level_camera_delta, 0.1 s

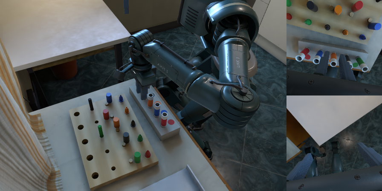R -74 505 1033, 0 100 0, -7 0 100, 110. L 0 589 552, 0 100 1, -43 0 90, 25. Base. Camera 727, 1 74 68, 100 -1 0

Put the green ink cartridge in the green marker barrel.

R500500500 L458494470500500500500 B500500500
